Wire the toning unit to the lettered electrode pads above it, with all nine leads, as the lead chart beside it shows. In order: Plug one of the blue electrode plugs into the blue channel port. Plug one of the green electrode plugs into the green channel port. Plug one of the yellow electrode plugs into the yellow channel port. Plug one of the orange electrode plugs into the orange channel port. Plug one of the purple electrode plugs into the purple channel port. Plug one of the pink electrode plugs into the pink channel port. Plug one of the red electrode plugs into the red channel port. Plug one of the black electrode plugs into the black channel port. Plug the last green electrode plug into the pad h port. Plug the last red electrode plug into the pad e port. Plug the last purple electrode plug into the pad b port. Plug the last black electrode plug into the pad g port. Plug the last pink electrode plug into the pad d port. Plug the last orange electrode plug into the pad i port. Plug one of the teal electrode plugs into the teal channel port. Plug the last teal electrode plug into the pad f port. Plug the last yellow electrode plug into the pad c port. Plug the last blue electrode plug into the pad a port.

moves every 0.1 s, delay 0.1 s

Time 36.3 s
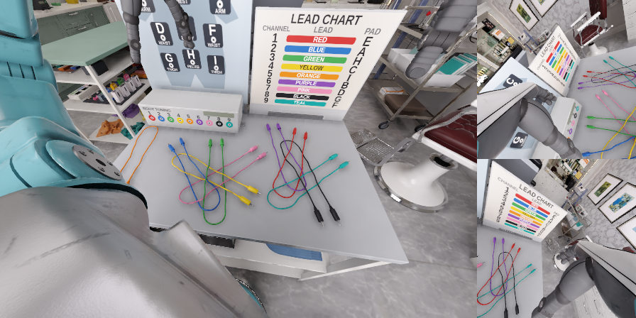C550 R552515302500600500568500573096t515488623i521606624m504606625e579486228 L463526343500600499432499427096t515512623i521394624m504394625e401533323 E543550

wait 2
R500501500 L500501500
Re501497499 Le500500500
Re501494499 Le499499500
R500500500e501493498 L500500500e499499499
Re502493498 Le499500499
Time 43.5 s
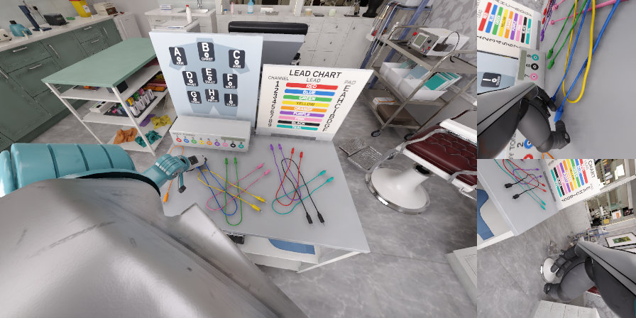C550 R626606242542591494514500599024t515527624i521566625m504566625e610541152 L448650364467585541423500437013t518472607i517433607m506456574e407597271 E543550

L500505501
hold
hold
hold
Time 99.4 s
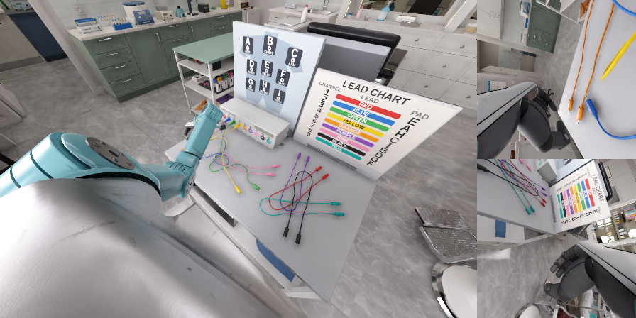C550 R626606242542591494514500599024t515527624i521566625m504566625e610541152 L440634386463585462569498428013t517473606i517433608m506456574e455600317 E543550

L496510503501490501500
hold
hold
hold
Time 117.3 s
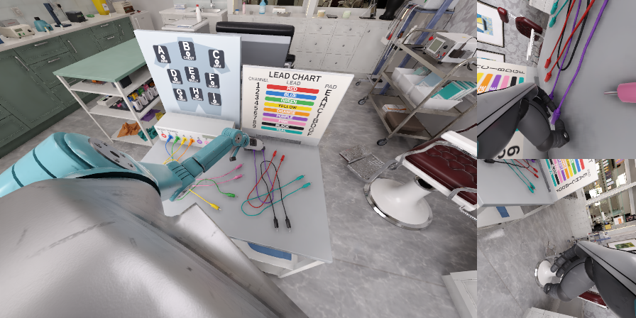C550 R626607242542591494514500599024t515527624i521566625m504566625e610541152 L519652394499585553400500497008t517469606i518436607m507456574e453602314 E543550

Li500504500
Lt500499500i500504500
Lt500498501i500504501
Lt500497501i500504501
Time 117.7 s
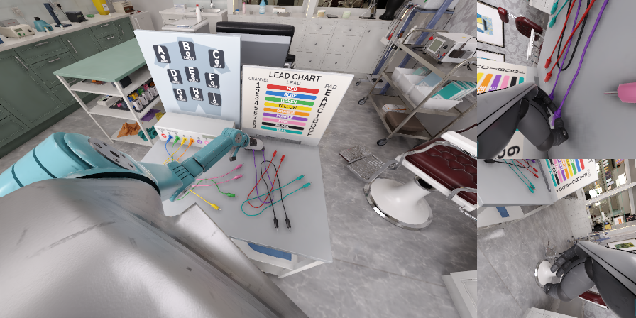C550 R626607242542591494514500599024t515527624i521566625m504566625e610541152 L519652394499585553400500497004t517467606i518440607m507456574e453602314 E543550

Lt501498499i501502499
Lt502491495i502508495m500500497
Lt502484490i503515490
Lt502483489i503516489m500500497
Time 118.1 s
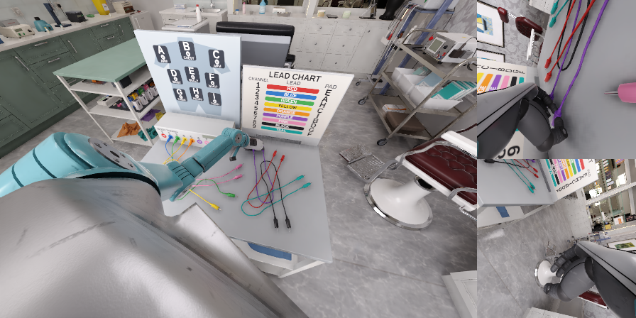C550 R626607242542591494514500599024t515527624i521566625m504566625e610541152 L519652394499585553400500497002t518466606i519441607m507456573e453602314 E543550

Lt502482489i503518489m500500497
Lm500500497
Lm500500497
Lm500500497
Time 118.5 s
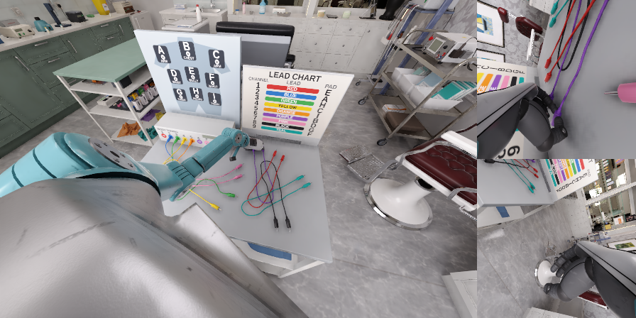C550 R626607242542591494514500599024t515527624i521566625m504566625e610541152 L519652394499585553400500497001t518465606i519441607m507456569e453602314 E543550

hold
L498500499m500500497
L495486497
L490470495t502483490i504517489m500500497e486502497
L481458490500501502500t501487493i503514492e477500497
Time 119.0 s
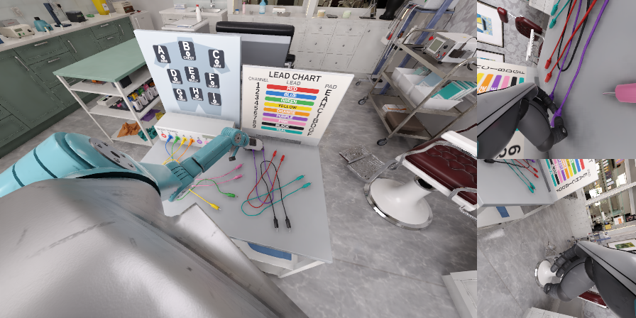C550 R626607242542591494514500599024t515527624i521566625m504566625e610541152 L518650393498585553400500497001t518465606i518442608m507456565e451602314 E543550

L472454484498502504500t501485491i503515490m500499498e469495500
L466455481497504506500t502483490i504517489e465490503
L461459480496505507500t502482489i504518488
L456464480496505508500
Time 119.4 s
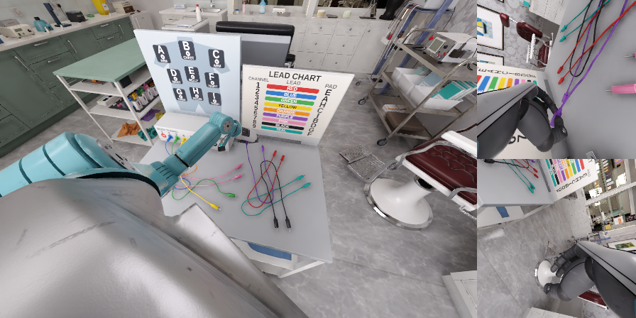C550 R626606242542591494514500599024t515527624i521566625m504566625e610541152 L507631387496586551400495501001t518465606i519442608m507455563e439600313 E543550

L452469481496504509500
L447478483496504509500e462481496
L444487487496505510500e464483491
L442501493496505510500e469485489
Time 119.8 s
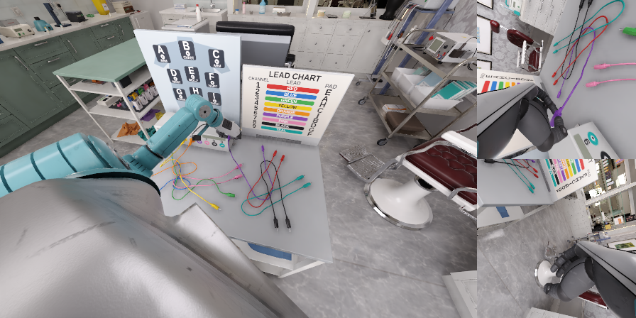C550 R626606242542591494514500599024t515527624i521566625m504566625e610541152 L486618378489587548402483508001t518465606i518442608m507455563e421593313 E543550

L443514499496505511500
L448527506496505511500
L454535512497505511500
L461540516497504511500
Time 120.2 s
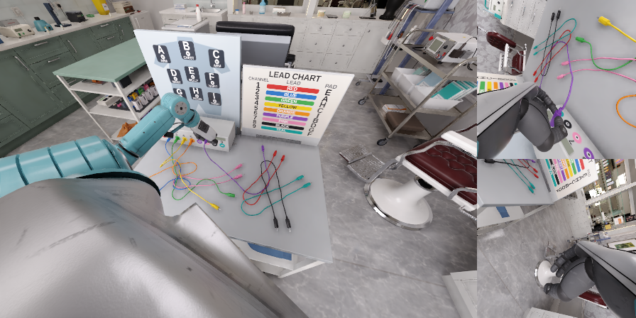C550 R626606242542591494514500599024t515527624i521566625m504566625e610541152 L462623377480587544406470517001t518465606i518442608m507455563e410587308 E543550

L469540517498504510500
L480535518499502506500
L489528517500501503500
L495516510
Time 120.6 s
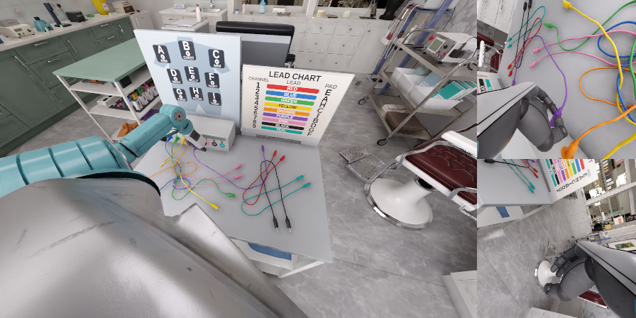C550 R626606242542591494514500599024t515527624i521566625m504566625e610541152 L448639384471586543412459523001t519465606i518442608m507455563e410586310 E543550

hold
Lt501484491i504516489
L500500500t500488494i503513492m500499499
Lt499493496i502509494
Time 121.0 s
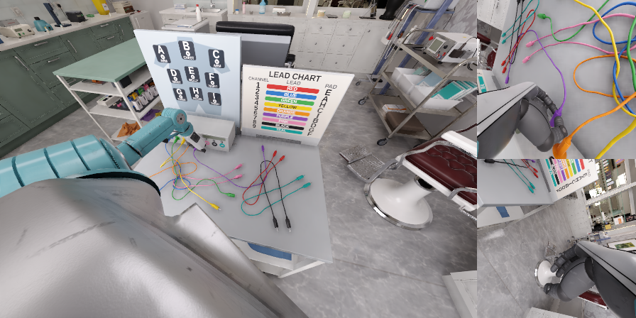C550 R626606242542591494514500599024t515527624i521566625m504566625e610541152 L447643387470585543412458523001t519465606i518442608m507455563e412586311 E543550

Lt499493497i502509495
L502500502
L503500505
L502499506
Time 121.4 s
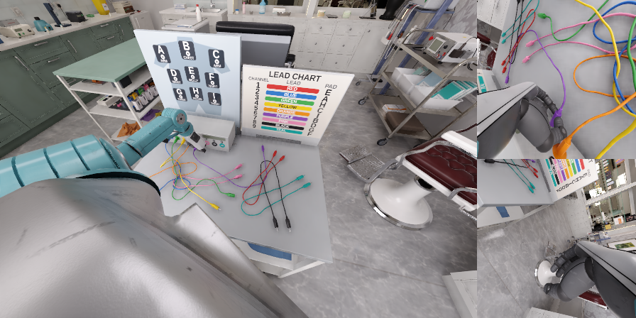C550 R626606242542591494514500599024t515527624i521566625m504566625e610541152 L447643387470585543412458523002t517465606i519442608m507454562e412586312 E543550

L501499505
L501500504
L501500504
L501501503
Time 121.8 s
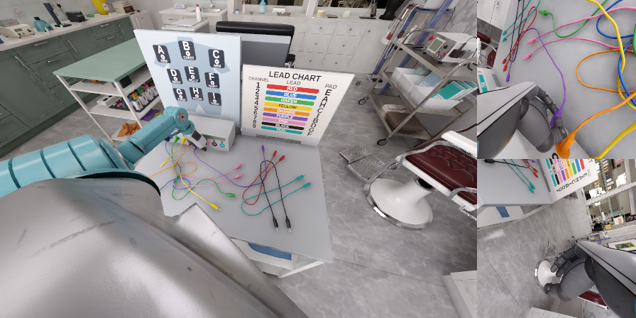C550 R626606242542591494514500599024t515527624i521566625m504566625e610541152 L448643389470585543412458523002t517465606i519442608m507454562e414586314 E543550

L501502502
L502502502
L502502502t501491496i502510494m500501501
L501502501t501488494i502512492
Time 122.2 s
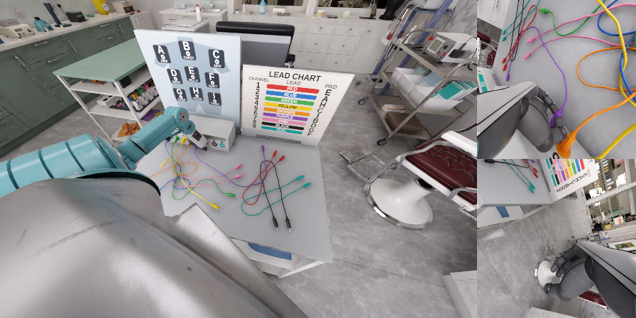C550 R626606242542591494514500599024t515527624i521566625m504566625e610541152 L448644390470585543412458523002t518465606i519442608m507454562e415586314 E543550

L501502501t500486493i502513491
L501501502500501500500t501484492i502514491
L500499503500502500500t501483490i502516489
L500498505500502499500t501482490
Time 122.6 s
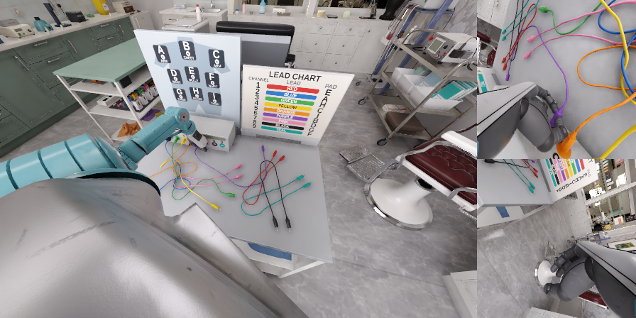C550 R626606242542591494514500599024t515527624i521566625m504566625e610541152 L448644391470585543412458523001t519465606i520443607m507455563e415586315 E543550

L500497506501502499500
L500497506501502500500
hold
L500498503
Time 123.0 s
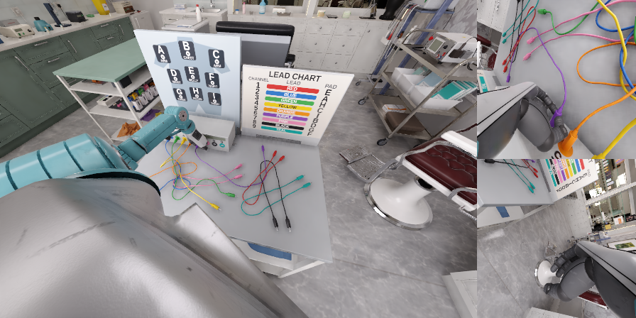C550 R626606242542591494514500599024t515527624i521566625m504566625e610541152 L448644392472585544413458526001t519465606i518442607m507455563e415586315 E543550

hold
hold
L500496507
L499495510
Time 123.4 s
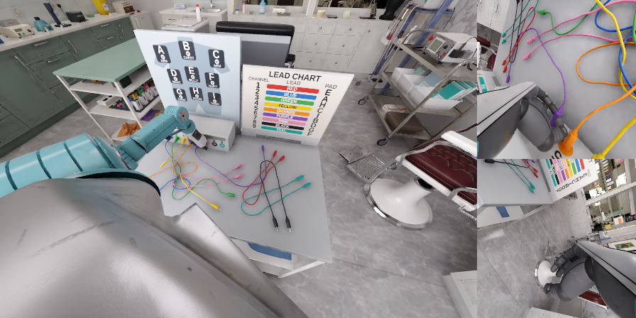C550 R626606242542591494514500599024t515527624i521566625m504566625e610541152 L448644392472585544413458527001t519465606i518442607m507455563e415586315 E543550

L500495512
L501496512
L501495513
L500496512
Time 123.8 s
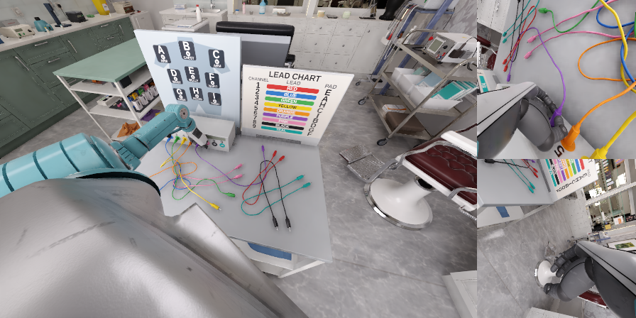C550 R626606242542591494514500599024t515527624i521566625m504566625e610541152 L448643394472586544413458527001t519464605i518442607m507455563e417585317 E543550

hold
hold
hold
L500498504t500492496i502510495
L499500499t499500500i500501500
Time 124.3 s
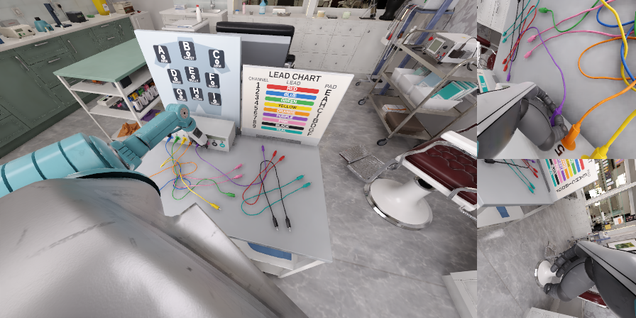C550 R626606242542591494514500599024t515527624i521566625m504566625e610541152 L448643394472586544413458527000t520463605i518441607m507455563e417585318 E543550

L499500498t500501500i500499500
Lt500502500i500498500
L500500500t501502500
L501499499t501503500i500498500
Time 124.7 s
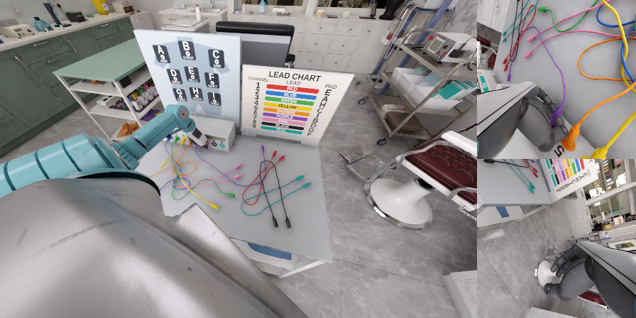C550 R626606242542591494514500599024t515527624i521566625m504566625e610541152 L448643393472585545413458526004t520466605i518439608m507455563e416585316 E543550

L502493496t499506501i499494500m500501504
L505486492t498506501m500501506e495500495
L511481485500503498500t497504501m500500507
L518480479500506496500i500499500m500500506
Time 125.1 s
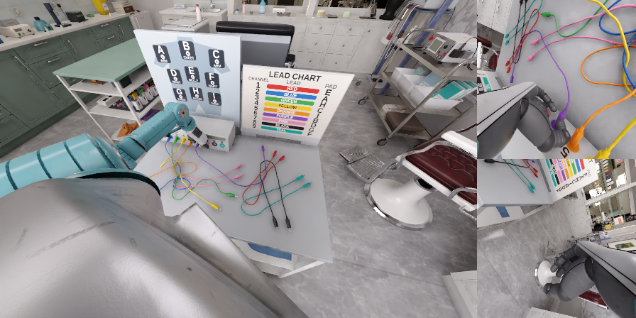C550 R626606242542591494514500599024t515527624i521566625m504566625e610541152 L450639391473585545413458526012t519472606i517434608m507456567e415585315 E543550

L529481475500512492500m500500505
L539485473500517489500m499500504
L545490473499518488500
L548494474498517487500m500500501
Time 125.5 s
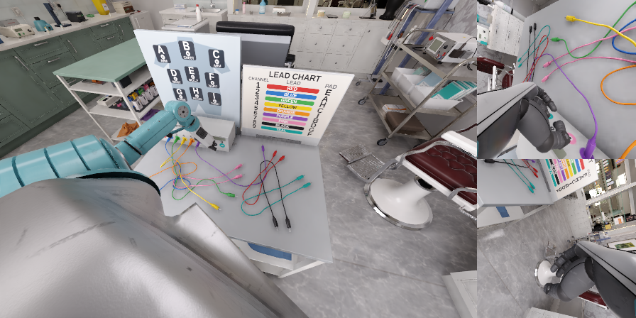C550 R626606242542591494514500599024t515527624i521566625m504566625e610541152 L465632380493587549415469543013t518473606i517433608m506456573e412586311 E543550

L549498475498517487500e516514499
L549502477497517488500e520515501
L547507480496517487500
L543512483496517487500
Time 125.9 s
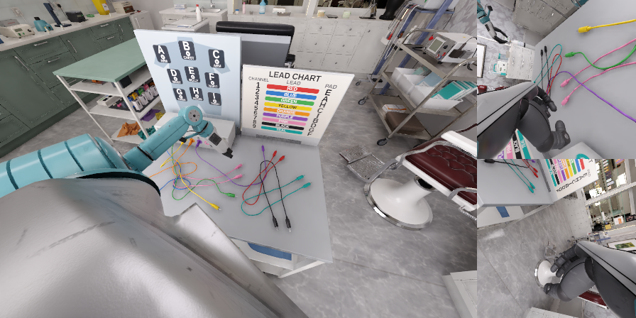C550 R626606242542591494514500599024t515527624i521566625m504566625e610541152 L487631370521587544425486564013t518473606i517433608m506456574e418591311 E543550

L532517487496515489500
L521519492497511492500
L510513496498506496500
L503505498
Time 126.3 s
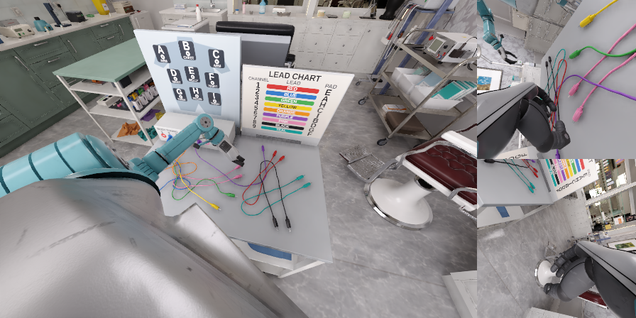C550 R626606242542591494514500599024t515527624i521566625m504566625e610541152 L500638364541585533438500578013t518473606i517433608m506456574e427596312 E543550

hold
hold
L501513501
L502526501
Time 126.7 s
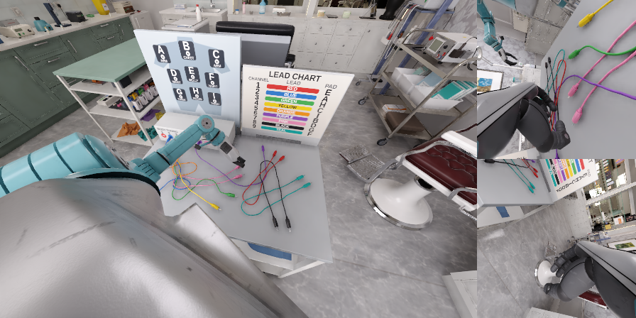C550 R626606242542591494514500599024t515527624i521566625m504566625e610541152 L500639364542585533438500579013t518473606i517433608m506456574e428596313 E543550

L502529500
L501524500
L500516500
L500510499
